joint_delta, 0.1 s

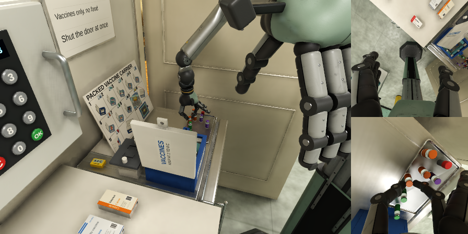R joints 81 89 -129 93 -49 -2 -90, 244 -597 53, -13 -1 -99, -99 -5 13, 13, tips 0 -16 145, 23 102 130, 0 14 147, -23 98 133. L joints 133 23 -96 114 -84 40 -89, 406 61 526, 0 0 -100, 0 -100 0, 126, tips 0 76 145, 23 -74 147, 0 -74 147, -23 -74 147. Torso joints 934. Base. Camera 595 230 665, -26 -78 -57, -95 31 1

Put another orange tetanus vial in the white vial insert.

R502504502504496497499497t500501500i500496503m500498499r500503499 L500500500501500500500500 B500500500
